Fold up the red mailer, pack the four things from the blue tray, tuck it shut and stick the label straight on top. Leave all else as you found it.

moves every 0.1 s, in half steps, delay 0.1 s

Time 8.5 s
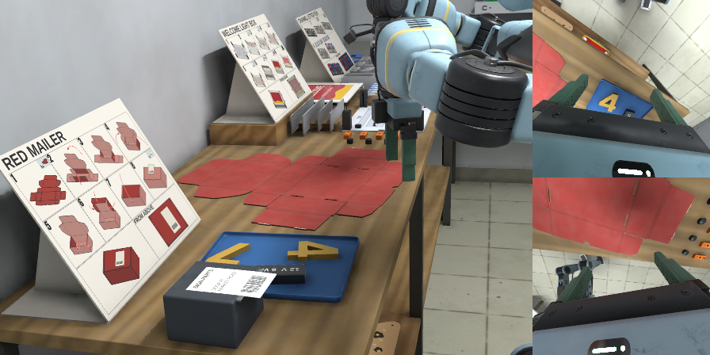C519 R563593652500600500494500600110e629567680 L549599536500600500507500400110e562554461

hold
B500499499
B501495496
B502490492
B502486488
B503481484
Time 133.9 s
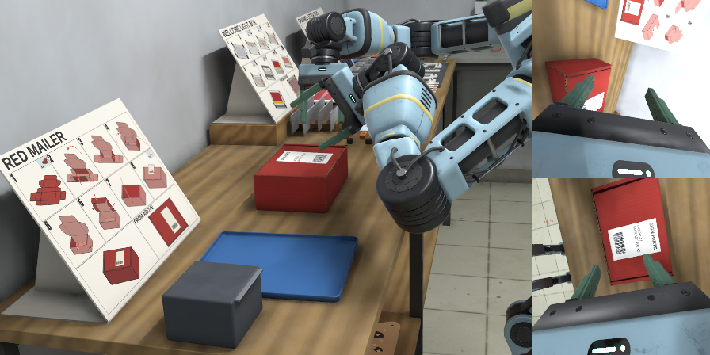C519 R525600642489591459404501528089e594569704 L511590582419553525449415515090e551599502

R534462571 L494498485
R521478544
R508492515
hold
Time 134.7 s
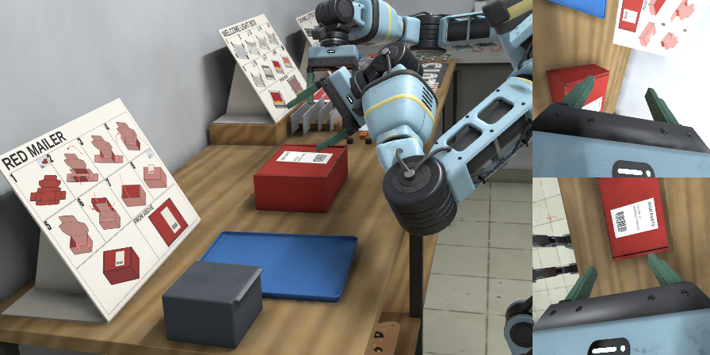C519 R530594652490591459404502528090e600567710 L510589580419553525449415515090e551598500

hold
hold
hold
hold
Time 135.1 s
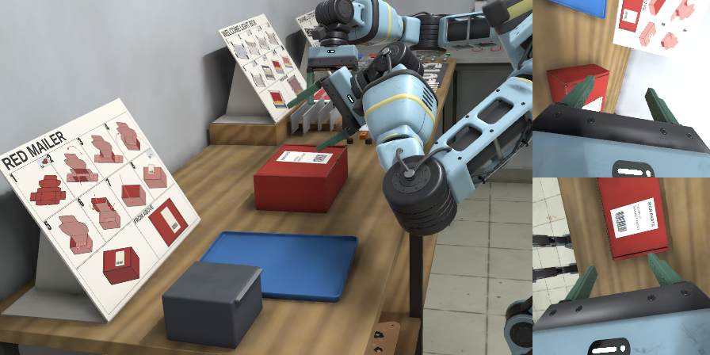C519 R530594652490591459404502528090e600567710 L510589580419553525449415515090e551598500

hold
hold
hold
hold
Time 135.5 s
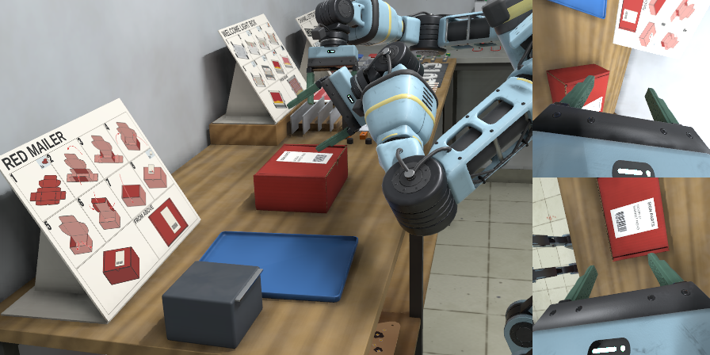C519 R530594652490591459404502528090e600567710 L510589580419553525449415515090e551598500

hold
hold
hold
hold
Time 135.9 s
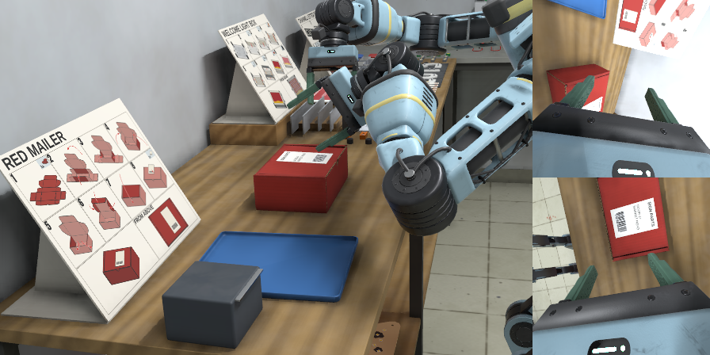C519 R530595652490591459404502528090e600567710 L510589580419553525449415515090e551598500

done
